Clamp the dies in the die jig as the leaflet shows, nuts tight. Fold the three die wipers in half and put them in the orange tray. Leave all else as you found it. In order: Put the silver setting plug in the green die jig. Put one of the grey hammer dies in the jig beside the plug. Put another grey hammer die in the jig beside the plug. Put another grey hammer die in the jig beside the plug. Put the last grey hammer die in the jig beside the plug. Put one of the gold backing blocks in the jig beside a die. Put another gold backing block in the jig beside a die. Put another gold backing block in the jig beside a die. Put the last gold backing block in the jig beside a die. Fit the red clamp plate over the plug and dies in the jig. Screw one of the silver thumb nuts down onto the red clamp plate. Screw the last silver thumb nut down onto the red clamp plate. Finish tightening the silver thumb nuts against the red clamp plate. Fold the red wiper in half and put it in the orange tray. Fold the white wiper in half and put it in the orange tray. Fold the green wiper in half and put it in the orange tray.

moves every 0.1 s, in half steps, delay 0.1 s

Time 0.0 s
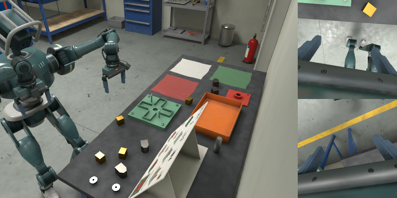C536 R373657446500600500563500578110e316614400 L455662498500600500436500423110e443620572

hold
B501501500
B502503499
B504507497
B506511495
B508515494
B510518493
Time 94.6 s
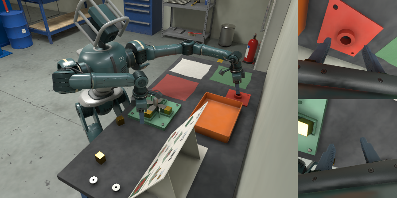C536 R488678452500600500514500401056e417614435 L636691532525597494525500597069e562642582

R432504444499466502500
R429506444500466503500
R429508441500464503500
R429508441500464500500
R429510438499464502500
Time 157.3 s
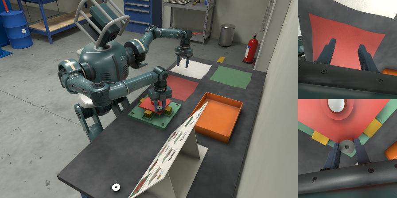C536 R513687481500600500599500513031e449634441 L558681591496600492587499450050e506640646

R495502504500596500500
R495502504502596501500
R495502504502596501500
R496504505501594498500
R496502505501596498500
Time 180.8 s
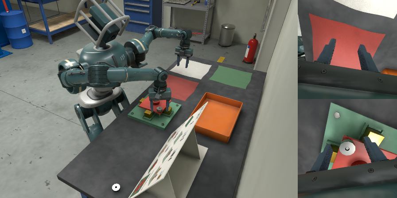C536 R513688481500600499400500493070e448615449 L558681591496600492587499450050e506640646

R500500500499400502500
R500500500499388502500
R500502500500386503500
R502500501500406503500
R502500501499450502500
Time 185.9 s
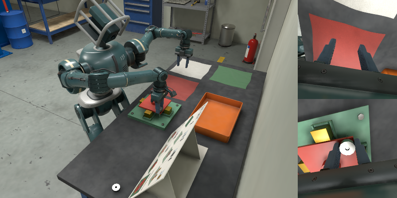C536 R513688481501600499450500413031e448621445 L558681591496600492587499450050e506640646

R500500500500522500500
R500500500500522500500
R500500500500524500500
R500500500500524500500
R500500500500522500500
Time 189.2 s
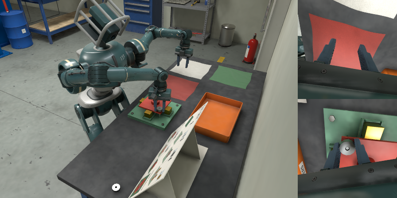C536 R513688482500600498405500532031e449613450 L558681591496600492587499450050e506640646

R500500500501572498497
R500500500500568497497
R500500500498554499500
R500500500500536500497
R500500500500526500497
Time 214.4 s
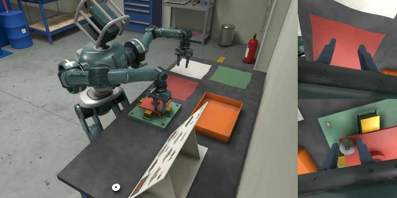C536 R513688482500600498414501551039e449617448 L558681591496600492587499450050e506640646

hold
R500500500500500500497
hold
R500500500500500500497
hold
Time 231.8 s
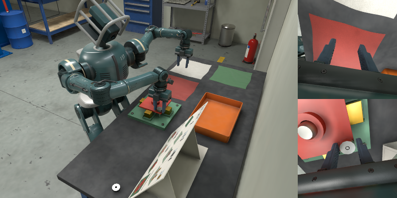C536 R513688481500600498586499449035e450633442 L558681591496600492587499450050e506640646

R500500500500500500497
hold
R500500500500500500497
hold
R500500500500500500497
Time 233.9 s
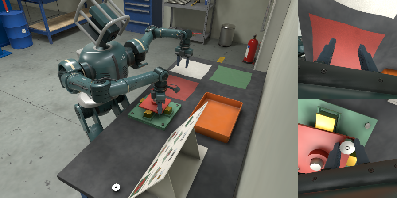C536 R513688481499600498486498401029e450631443 L558681591496600492587499450050e506640646

hold
hold
hold
hold
R500500500500500500539
hold
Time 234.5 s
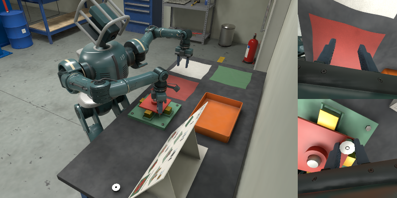C536 R513688481499600498513498401029e450632443 L558681591496600492587499450050e506640646

hold
hold
hold
hold
hold
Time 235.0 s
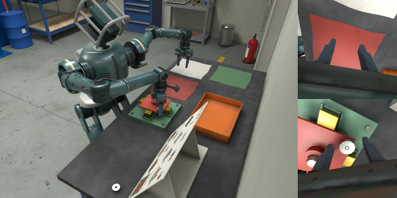C536 R513688481499600498513498401068e450631443 L558681591496600492587499450050e506640646

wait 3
R500498500
hold
hold
R500500500
hold
R500500500500476500500
R500500500500430503500
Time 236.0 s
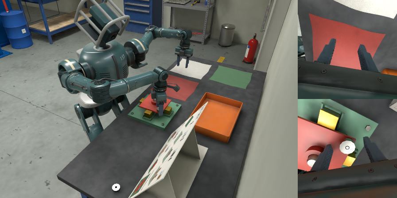C536 R513688481499600498514498401068e450631443 L558681591496600492587499450050e506640646

R500500500500398503500
R500500500500386503500
R500500500500384503500
R500500500500410503500
R500500500499454502500
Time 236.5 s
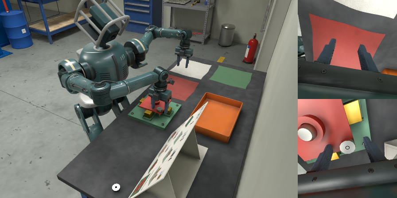C536 R513688481499600499587500451068e450634442 L558681591496600492587499450050e506640646

hold
hold
hold
hold
R500500500500500500497
hold
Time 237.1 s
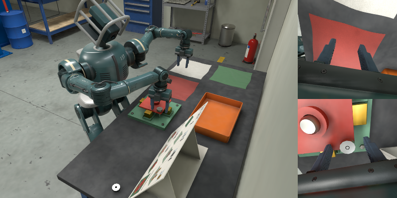C536 R513688481499600498592500462067e450634442 L558681591496600492587499450050e506640646

R500500500500500500497
R500500500500502500497
R500500500500502500497
R500500500500500500497
R500500500500500500497
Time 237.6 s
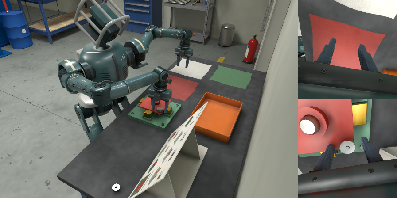C536 R513688481499600498592500461059e450634442 L558681591496600492587499450050e506640646

R500500500500500500497
R500500500500500500497
R500500500500500500497
R500500500500500500497
R500500500500500500497
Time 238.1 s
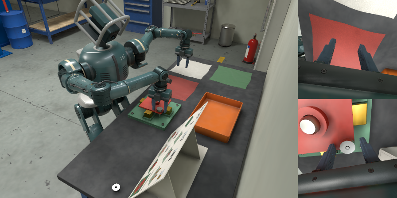C536 R513688481499600498592500461052e450634442 L558681591496600492587499450050e506640646

R500500500500500500497
R500500500500500500497
R500500500500500500497
R500500500500500500497
R500500500500500500497
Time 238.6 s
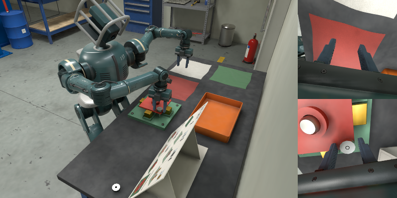C536 R513688481499600498592500461044e450634442 L558681591496600492587499450050e506640646

R500500500500500500497
R500500500500500500497
R500500500500500500497
R500500500500500500497
R500500500500500500497
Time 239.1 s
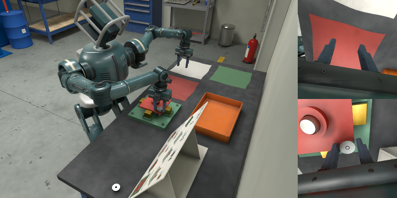C536 R513688481499600498592500461037e450634442 L558681591496600492587499450050e506640646

R500500500500500500497
R500500500500500500497
R500500500500500500497
R500500500500500500497
hold
R500500500500500500497
R500500500500500500497
R500500500500500500497
R500500500500500500497
hold
hold
R500500500500500500497
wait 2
R500500500500504500500
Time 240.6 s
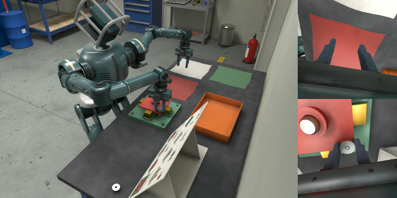C536 R513688481499600498592500461031e450634442 L558681591496600492587499450050e506640646

R500500500501514498500
R500500500501520498500
R500500500500522500500
R500500500500522500497
R500500500500522500497
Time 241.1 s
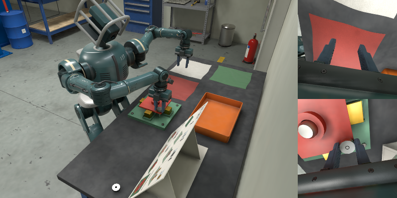C536 R513688481499600498586500449031e450634442 L558681591496600492587499450050e506640646

R501500498500522500497
R500500500498522499497
R502500501500522497497
R502500501500522497500
R502500501501524498497
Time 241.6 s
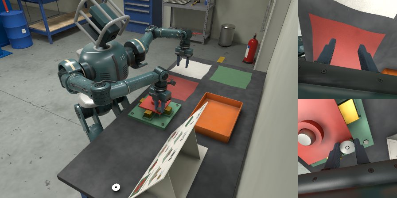C536 R513688481499600498573500431029e450634442 L558681591496600492587499450050e506640646

R500500500500524500500
R500500500500522500497
R500500500500522497500
R500500500500524497497
R500500500499492502500
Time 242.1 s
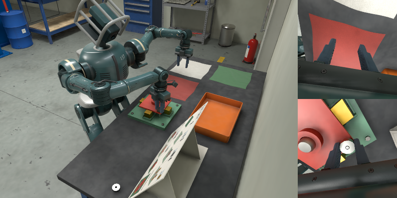C536 R513688481499600499559499419029e450633442 L558681591496600492587499450050e506640646

R500500500500482503500
hold
hold
hold
R500500500500500500539
hold
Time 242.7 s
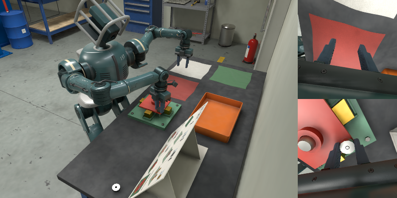C536 R513688481498600499563500422033e450633443 L558681591496600492587499450050e506640646

hold
hold
hold
hold
hold
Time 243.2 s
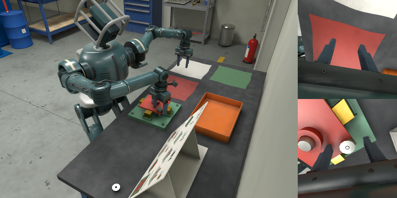C536 R513688481498600499563500422068e450633443 L558681591496600492587499450050e506640646

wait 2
R500500500500476500500
R500500500500430503500
R500500500500398503500
R500500500500386503500
R500500500500384503500
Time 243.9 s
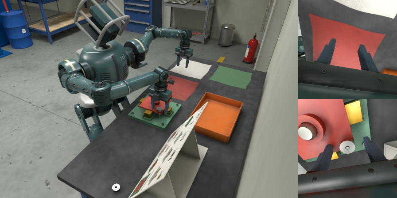C536 R513688481498600498594501465068e450635442 L558681591496600492587499450050e506640646

R500500500500410503500
R500500500499454502500
hold
hold
hold
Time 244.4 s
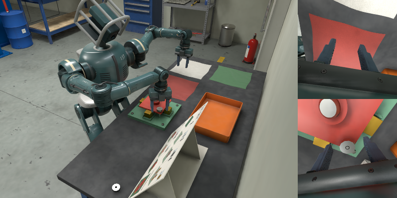C536 R513688481498600497599502516068e451636443 L558681591496600492587499450050e506640646

hold
R500500500500500500492
hold
R500500500500500500492
R500500500500500500492
hold
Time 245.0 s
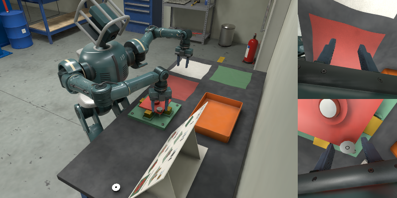C536 R513688481498600497599502516055e451636443 L558681591496600492587499450050e506640646

R500500500500500500492
hold
R500500500500500500492
hold
R500500500500500500492
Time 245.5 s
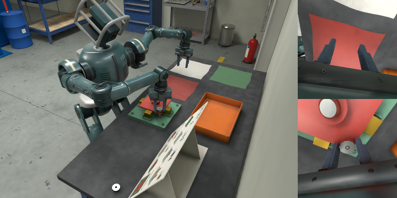C536 R513688481498600497599502516036e451636443 L558681591496600492587499450050e506640646

hold
R500500500500500500492
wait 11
R500500500500506500500
R500500500500514500500
R500500500500520500500
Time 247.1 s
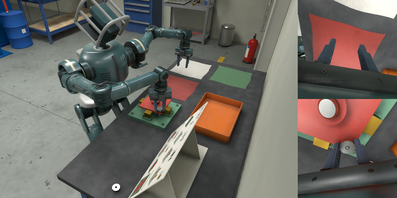C536 R513688481498600497599502512031e451636443 L558681591496600492587499450050e506640646

R500500500500522500500
R500500500500524500500
R500500500500524500500
R500500500501522498500
R499500502501520498492
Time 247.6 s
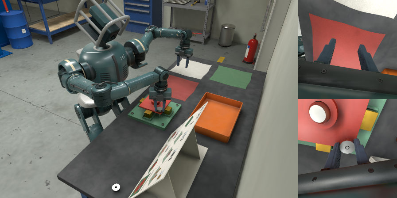C536 R513688481498600498600502491029e450635443 L558681591496600492587499450050e506640646

R500500500500522500500
R500500500500524500500
R500500500500524500500
R500500500498522499500
R500500500498522499500
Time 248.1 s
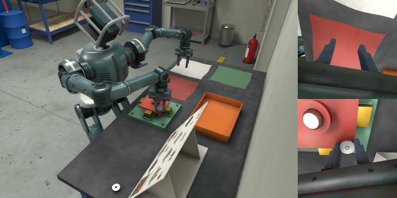C536 R513688481498600498596501472029e450635443 L558681591496600492587499450050e506640646

R500500500500524500500
R500500500501524498500
R500500500501522498500
R500500500498522499500
R500500500498524499500
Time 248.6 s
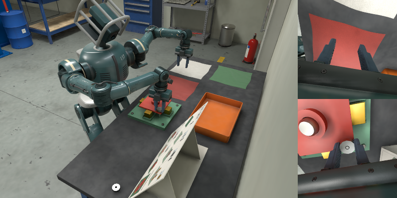C536 R513688481498600498588501453029e450635443 L558681591496600492587499450050e506640646

R500500500500524497500
R500500500500524497500
R500500500500522497500
R500500500500522500500
R500500500500524500500
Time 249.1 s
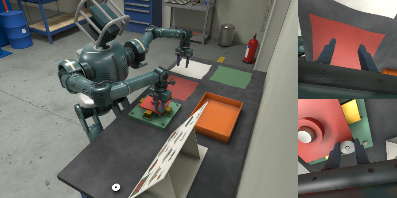C536 R513688481498600499577501436029e450634443 L558681591496600492587499450050e506640646

R500500500498524499500
R500500500498520499500
hold
hold
hold
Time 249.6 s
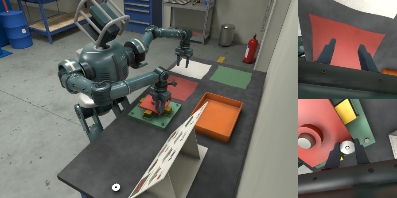C536 R513688481498600499569501427029e450634443 L558681591496600492587499450050e506640646

R500500500500516497500
R500500500500544497500
R500500500500564497500
R500500500500570497500
R500500500500572497500
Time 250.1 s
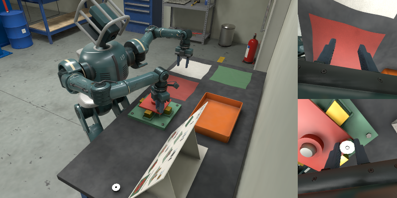C536 R513688481498600499542500409029e450634442 L558681591496600492587499450050e506640646

R500500500500572497500
R500500500498556499500
R500500500498530499500
hold
hold
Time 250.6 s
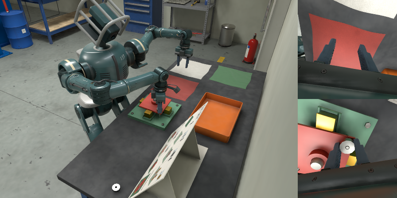C536 R513688481499600500500500400029e450633442 L558681591496600492587499450050e506640646

R500500500498502499539e501512498
hold
hold
hold
hold
